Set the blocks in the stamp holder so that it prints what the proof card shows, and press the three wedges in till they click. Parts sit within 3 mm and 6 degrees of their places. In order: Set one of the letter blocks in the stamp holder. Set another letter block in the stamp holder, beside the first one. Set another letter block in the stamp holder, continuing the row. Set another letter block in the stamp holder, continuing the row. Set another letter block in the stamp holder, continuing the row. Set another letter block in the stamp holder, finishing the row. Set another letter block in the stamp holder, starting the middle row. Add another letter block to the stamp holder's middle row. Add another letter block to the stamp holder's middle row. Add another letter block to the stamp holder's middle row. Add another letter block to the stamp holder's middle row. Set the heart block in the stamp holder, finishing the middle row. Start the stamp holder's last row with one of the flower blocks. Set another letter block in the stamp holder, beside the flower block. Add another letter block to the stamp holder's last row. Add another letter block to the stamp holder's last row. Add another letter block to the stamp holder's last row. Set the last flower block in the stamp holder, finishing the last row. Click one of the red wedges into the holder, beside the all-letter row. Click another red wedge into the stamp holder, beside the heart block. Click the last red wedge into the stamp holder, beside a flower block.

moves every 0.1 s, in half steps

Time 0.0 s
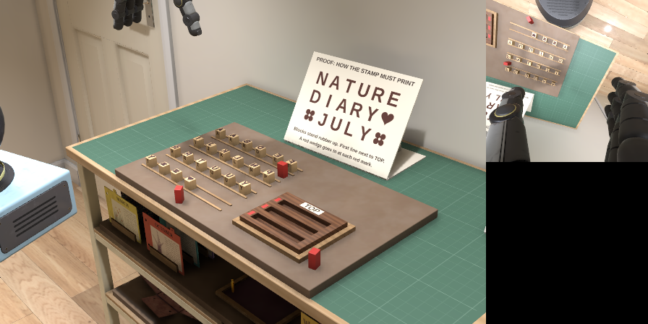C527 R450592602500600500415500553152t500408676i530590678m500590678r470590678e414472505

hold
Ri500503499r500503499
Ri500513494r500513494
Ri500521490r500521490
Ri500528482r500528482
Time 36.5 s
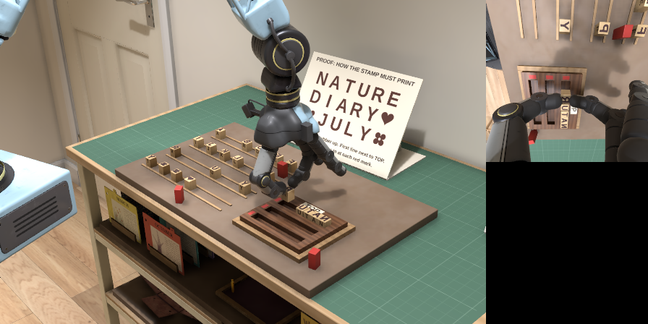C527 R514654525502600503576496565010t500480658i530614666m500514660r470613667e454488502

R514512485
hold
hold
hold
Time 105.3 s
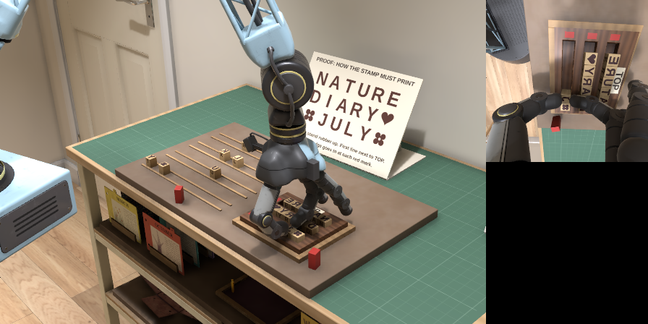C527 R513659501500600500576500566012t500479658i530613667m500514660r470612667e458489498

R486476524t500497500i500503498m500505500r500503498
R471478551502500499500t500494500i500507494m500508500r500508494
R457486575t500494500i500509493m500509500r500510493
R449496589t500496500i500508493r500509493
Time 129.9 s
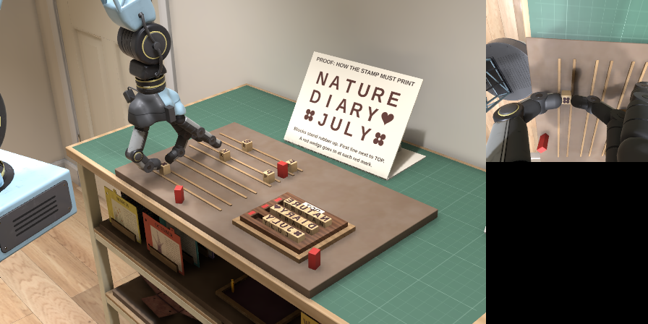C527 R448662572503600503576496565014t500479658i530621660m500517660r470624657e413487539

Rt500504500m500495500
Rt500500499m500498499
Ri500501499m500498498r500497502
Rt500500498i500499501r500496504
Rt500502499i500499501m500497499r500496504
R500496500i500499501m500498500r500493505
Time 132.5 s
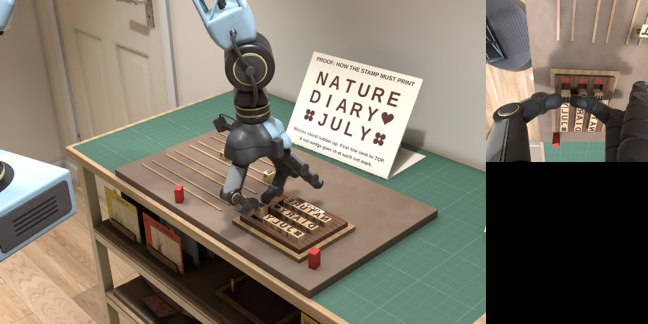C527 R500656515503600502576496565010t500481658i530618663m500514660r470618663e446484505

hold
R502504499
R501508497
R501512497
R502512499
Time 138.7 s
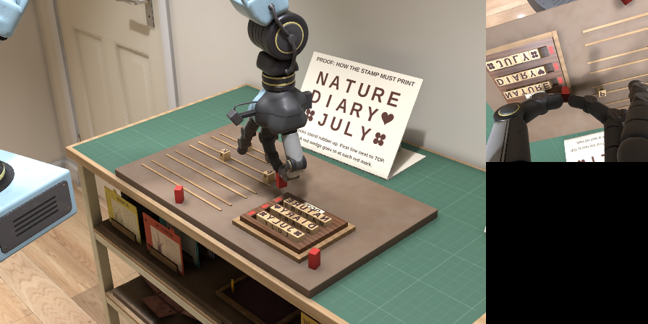C527 R510649534499600503454496589007t500481658i530613666m500511660r470612666e453486498

R497506467498456501500
R498508480498472501500
hold
R501502497500498500500
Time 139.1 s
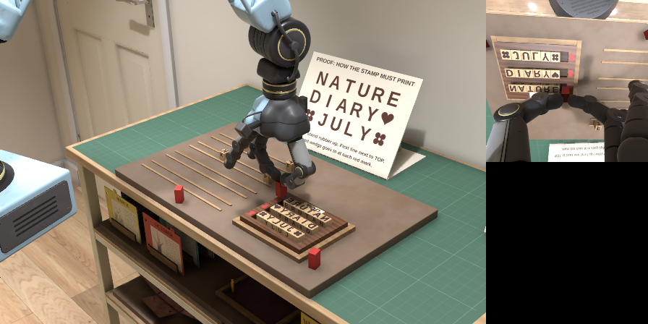C527 R510651529498600503435497576007t500481658i530613666m500511660r470612666e455487494

R502500499500500500500
hold
hold
R500504500
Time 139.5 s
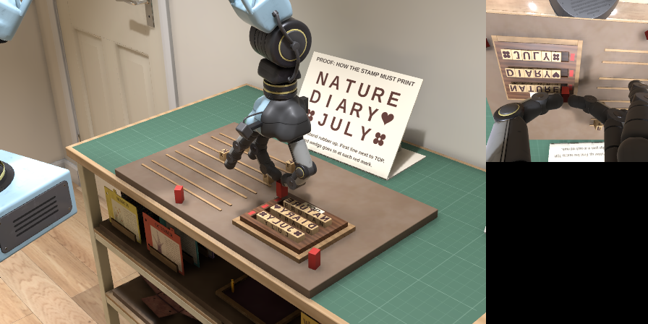C527 R510651529498600503435497576007t500481658i530613666m500511660r470612666e456487493

R502508499
R503512498
R503510498
R501510497
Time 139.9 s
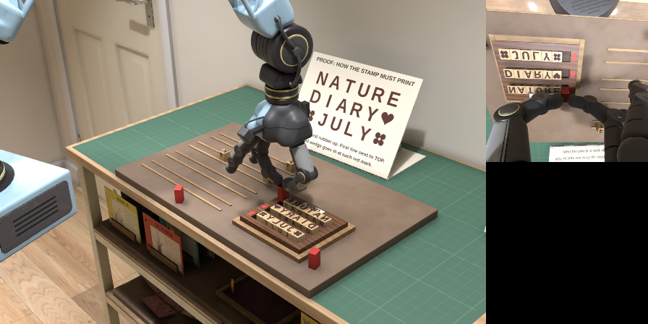C527 R511653529498600503435497576007t500481658i530613666m500511660r470612666e457488494

R499510498
R500512500
R500512500
R500512500
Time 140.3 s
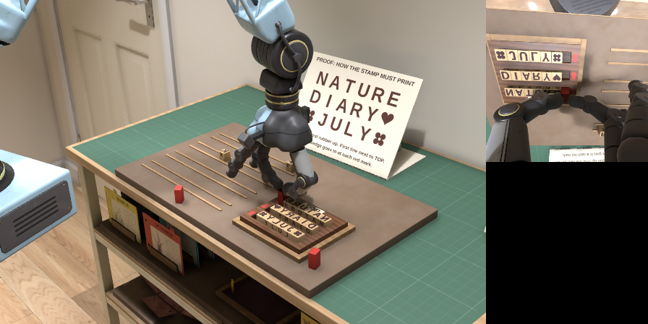C527 R511656528498600502435497576007t500481658i530613666m500511660r470612666e459489494

R498510501
R498506501
R500502500
hold
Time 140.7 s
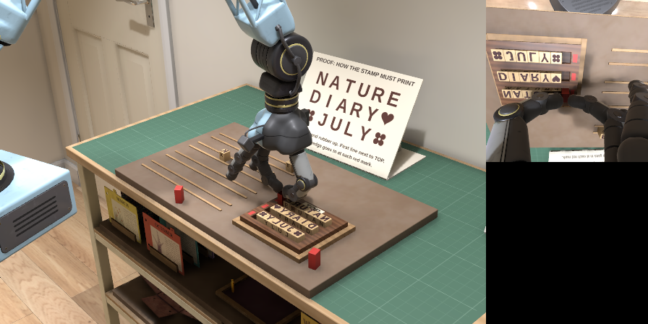C527 R511657528498600503435497576007t500481658i530613666m500511660r470612666e460490495

hold
R500502500
Rt500503499i500498501m500494497r500499501
R500506500t500505499i500494504m500492496r500494504
R500508500t500505498i500492505r500492505
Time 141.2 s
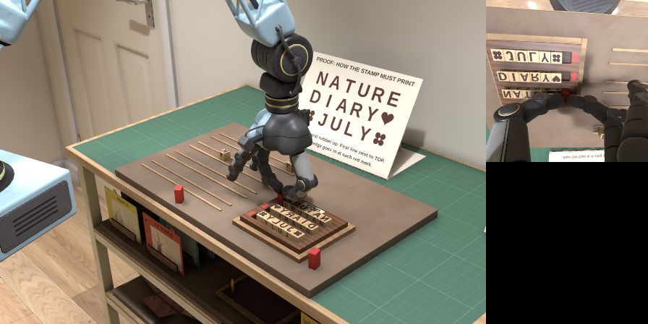C527 R511657528498600503435497576006t500481658i530612667m500511660r470612667e460490495

R500510500i500492505m500492496r500492505
R498514501i500492505r500492505
R498516501501498502500i500492504r500492504
hold
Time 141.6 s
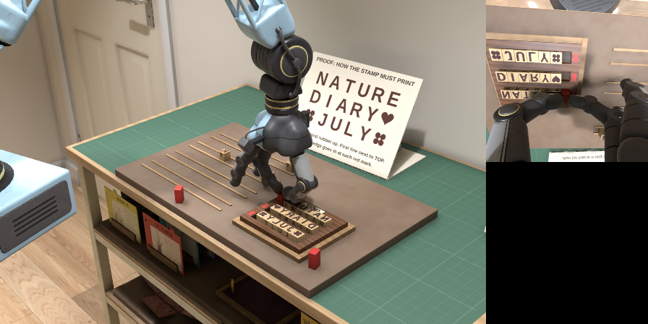C527 R511658529498600503434496575007t500482657i530602673m500512659r470601674e461491495

R500514500t500505499i500495502r500495502
Ri500496502r500496502
R500512500500500500500
hold
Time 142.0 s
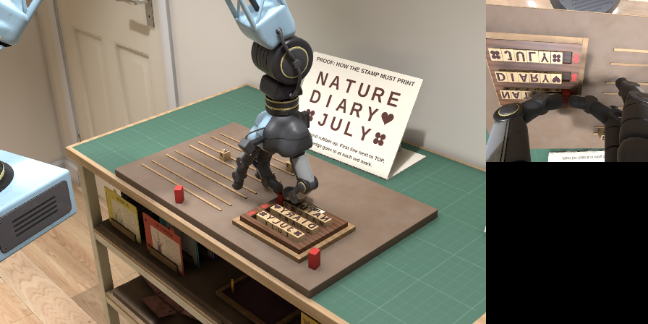C527 R511658528498600503434496575007t500482657i530596676m500512659r470595676e461491495

Rt500504499m500493498
R498508501t500501500i500501500m500498500r500501500
R498506501t500499500i500501499m500500501r500501499
R500504500m500501500
R500500500t500499500
R500494500t500498500m500502500
R499488498t500496500m500504500
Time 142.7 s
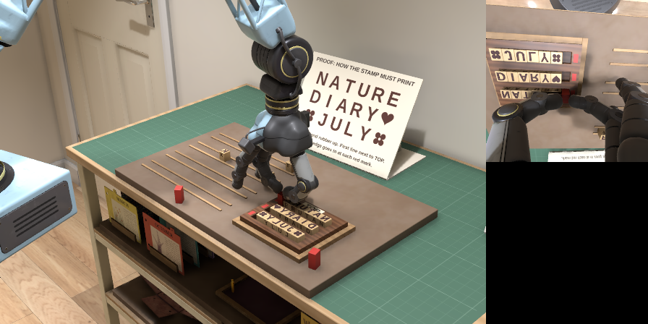C527 R511657529498600503434496575009t500481657i530596675m500513659r470595676e460490494

R500482488t500493500i500510495m500509500r500510495
R506480474500496500500t500493501i500515492m500510501r500516491e487488485
R512484447500492500500t500495501i500517490m500508501r500522487
R516492422500490500500t500498501i500516489r500519488
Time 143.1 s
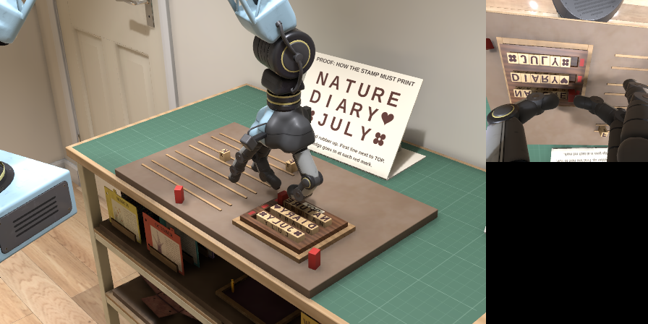C527 R512654523498600503432496573025t500474657i530609669m500522660r470610668e458488491

R519496409500488500500i500513490r500514490
R519498404500486500500i500510492
R519500404498486501500i500507495m500501500r500504496
R519502404498488501500
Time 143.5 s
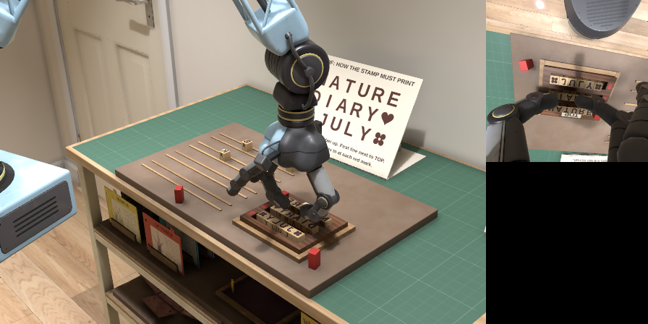C527 R516653503497600503425496566027t500473657i530623658m500524660r470623658e459487478

R518502407500488500500i500502499
R517504412500488500500
R514510435499490498500
R508516461497492499500
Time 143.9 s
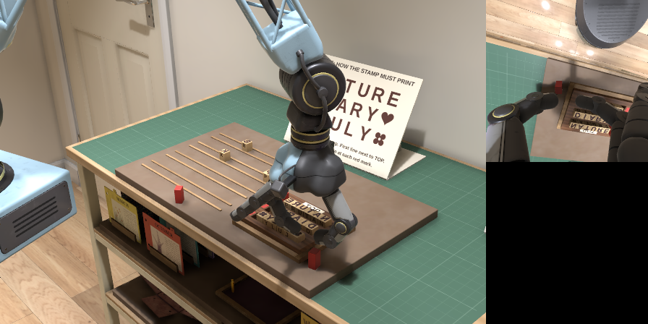C527 R520654485497600503420496559028t500473658i530624658m500524660r470624657e461488467

R503510485i500501499
hold
R500500500500500500500
hold
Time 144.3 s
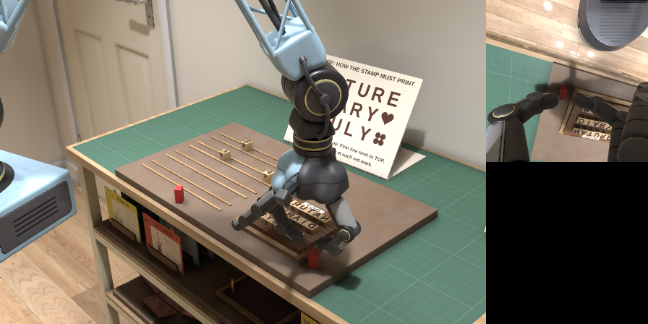C527 R521656483497600502418496558028t500473658i530623658m500524660r470624657e462489466

Ri500502498
R500500500t500502500m500498500
R505508502500496500500t500505500m500495500
R510516501500490500500i500502498
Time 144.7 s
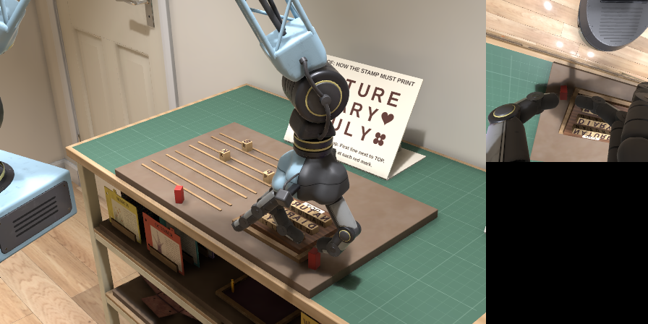C527 R521656483497600502418496557025t500475658i530623659m500523660r470624657e463490466

R510518501t500504500m500495500
R504514500t500503500i500502498m500495500
R500508500t500503500m500495500
Rt500503500m500495500
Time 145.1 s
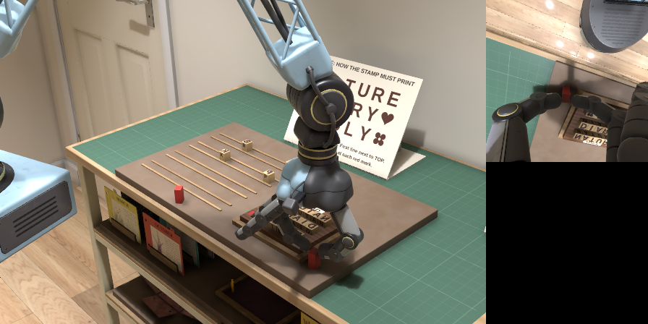C527 R522659483497600502416496554015t500479658i530622659m500517660r470624657e466492466

Rt500504500m500495500
Rt500504500m500495500
Rt500504500m500495500
Rt500500499m500499499
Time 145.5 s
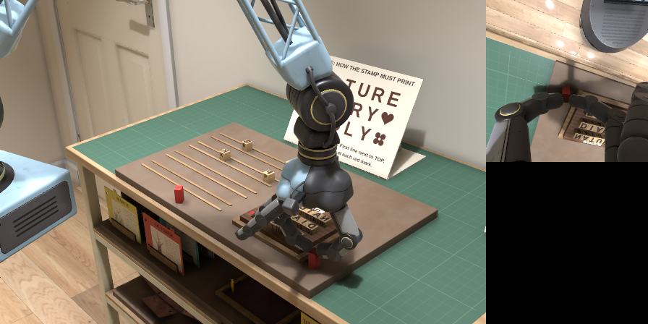C527 R522659483497600502416496554007t500482658i530622659m500513661r470624657e466492466

Ri500500499m500498498r500497503
Rt500500499i500499501r500495504
R500500500t500502499i500498502m500497499r500494505
R498484501i500499501r500493506
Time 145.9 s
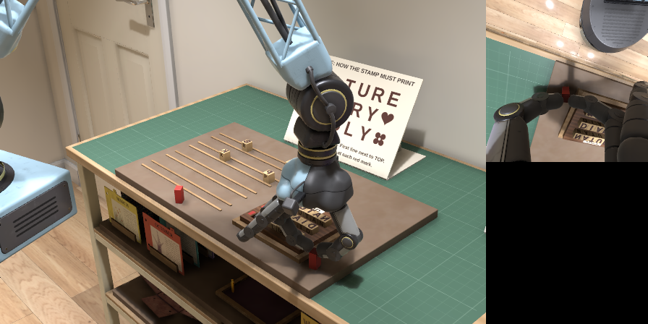C527 R522659483497600502416496554007t500482658i530619662m500512659r470621660e466492466

R497466506500504500500r500495504
R486454528500510500500r500494504
R476452555500514500500i500499501r500496503
R467468576500516500500
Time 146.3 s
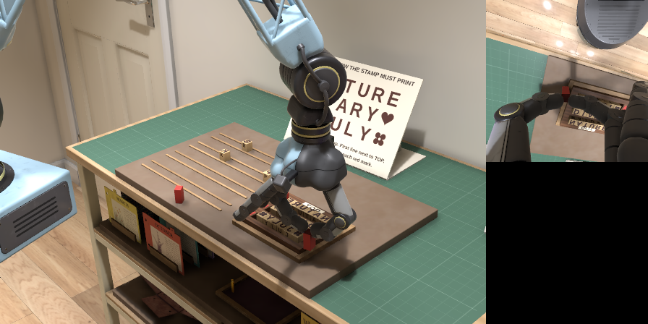C527 R520651489497600502419497559007t500482658i530618663m500512660r470613666e459486469

R461488589500516500500
R459498594500516500500
R459500594500516500500
R458500593501514502500
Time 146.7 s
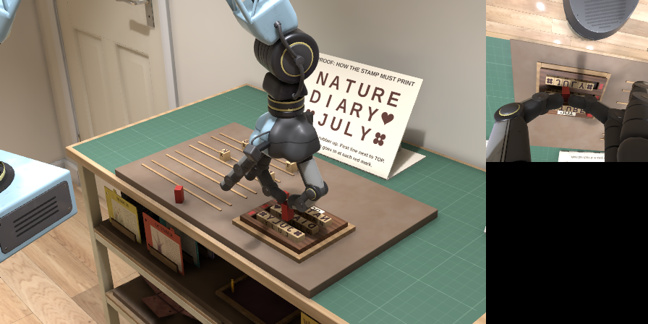C527 R511649508498600502427497569007t500482658i530618663m500512660r470613666e454484481

R463502585501514502500
R472506564501512502500e492500546
R481510543502510499500e496502534
R490506522
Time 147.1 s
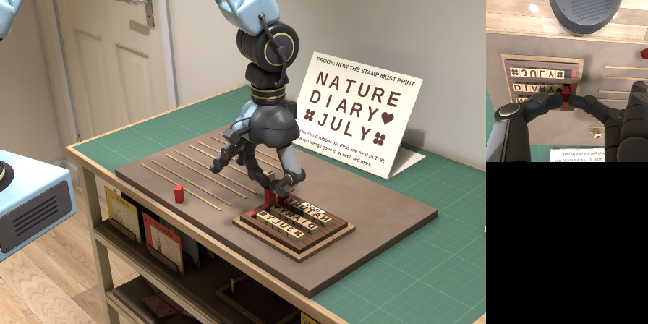C527 R504650523498600502434497575007t500482658i530618663m500512660r470613666e452484491

hold
hold
hold
R500502500
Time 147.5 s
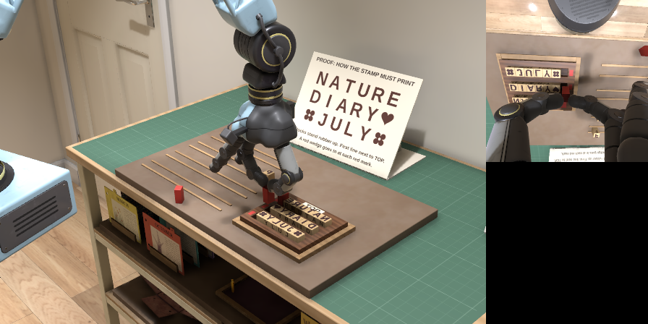C527 R504651523498600503435497575007t500482658i530618663m500512660r470613666e452484491

R502506499
R502508499
R502510496
R502512496
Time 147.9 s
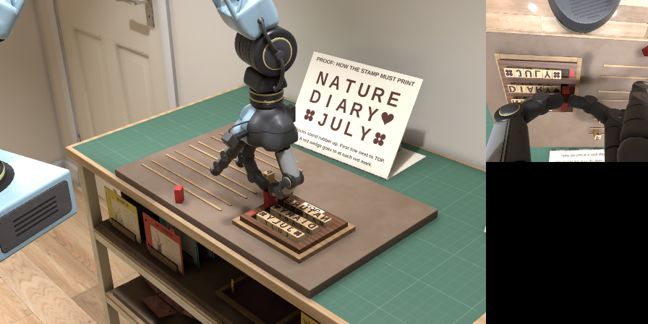C527 R504653523498600503434497575007t500482658i530618663m500512660r470613666e453485491

R501512497
R500510500
R500510500
R500510500
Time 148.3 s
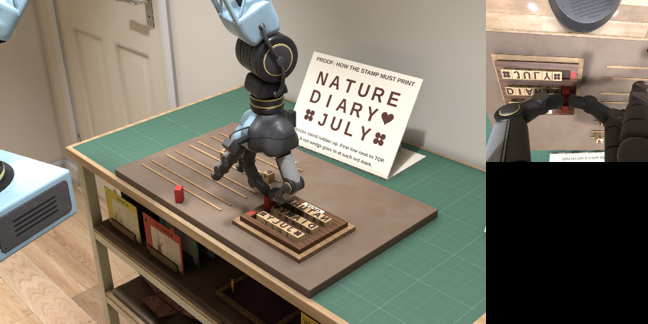C527 R505655523498600503434497575007t500482658i530618663m500512660r470613666e455486492

R500512500
R500512500
R500510500
hold
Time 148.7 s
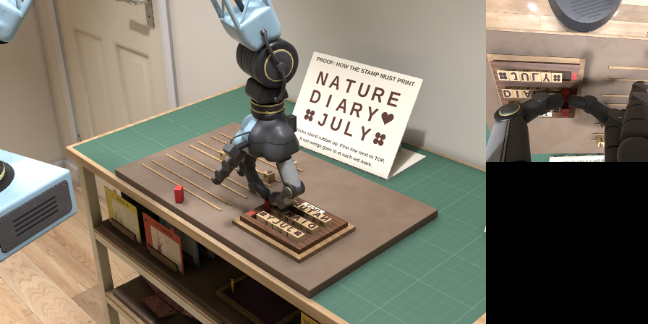C527 R505657523498600503434497575007t500482658i530618663m500512660r470613666e457487492

hold
hold
R500504500t500503499i500499500m500495498r500498501
R500506500t500505498i500496503m500492496r500495503
R500508500i500494504r500492505
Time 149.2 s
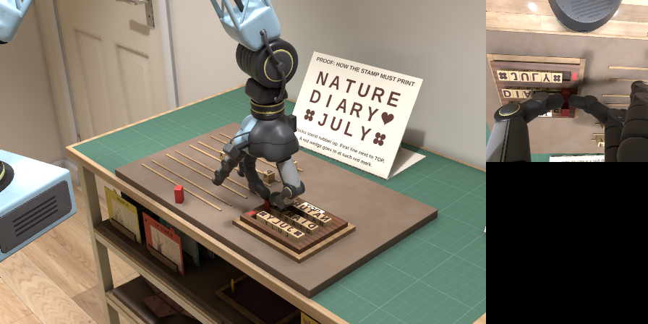C527 R505657523498600503434497575007t500482658i530616664m500512660r470611667e457487492

R498512501i500492505r500492505
R498514501i500492505r500492505
R498516501i500492505r500492504
Ri500492505r500493503
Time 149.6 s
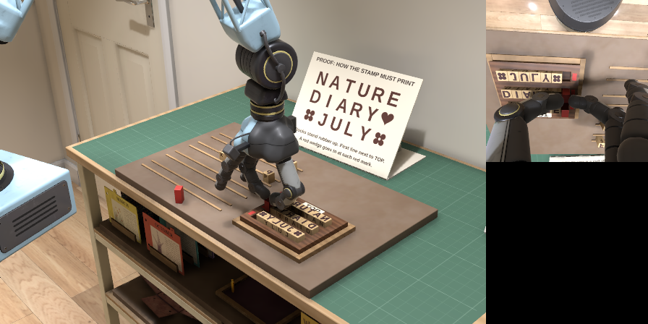C527 R505658523499600503434497575007t500482657i530607670m500513659r470602673e458488493

R500514500i500492505r500495502
R499514498499500503500i500493504r500496502
hold
hold
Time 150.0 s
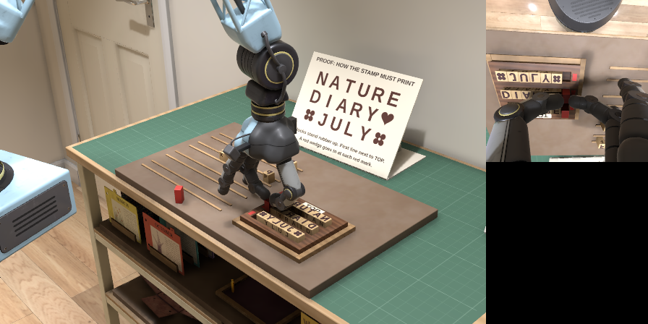C527 R505658523498600503434497575007t500482657i530599675m500513658r470596676e458488493

hold
R498508501t500503500m500495499
R498502501t500501500m500499500
R500500500t500499500i500501500m500501500r500501500
R500498500
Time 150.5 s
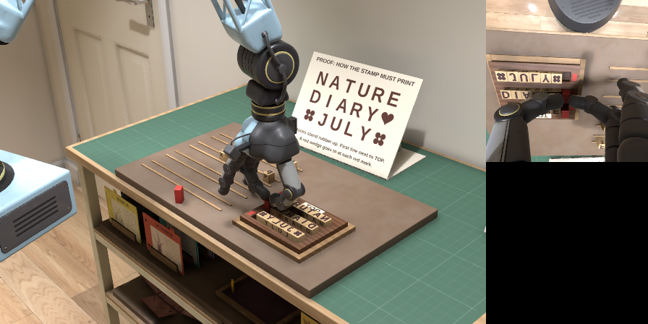C527 R505658523497600503434496575007t500482657i530599675m500513659r470596676e458488493

R500492500t500498500m500502500
R498486501t500498500i500499500
R489482504500496500500t500495500i500508495m500506500r500509495
R474480510500490500500t500492501i500516489m500510501r500516491
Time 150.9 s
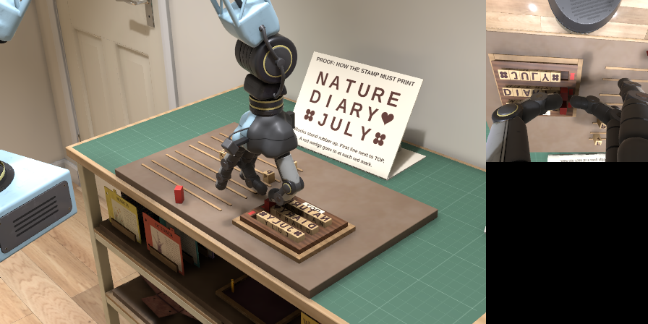C527 R503655523497600503433496574014t500479657i530602673m500516659r470600674e456486492

R448484522500478500500i500519487r500521487
R426490533500468500500i500515489r500519487
R411496537500462500500i500511491
R407498539500462500500i500507494r500508493
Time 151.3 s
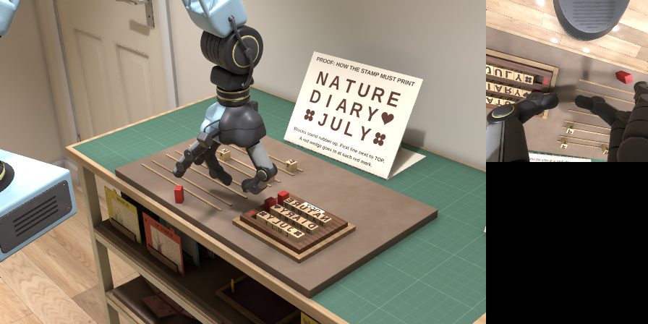C527 R487653530497600502417497556027t500473657i530621660m500524660r470621660e449482493

R407500539500462500500i500505496m500501500
R410502540501464502500
R410502540501464502500r500504496
R417504536501464502500
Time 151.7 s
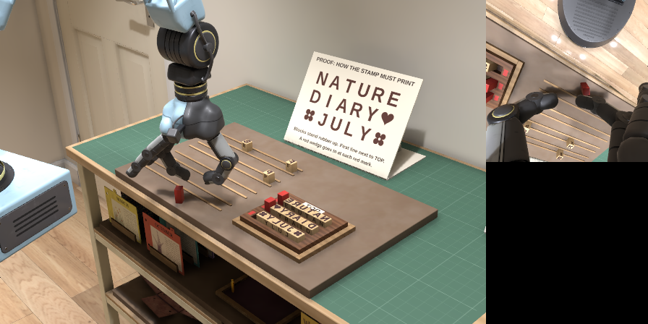C527 R467653538497600501405497531028t500473658i530624657m500525660r470621660e441480498

R437508527500470500500
R461514516500478500500
R483510507501488502500
R495504503
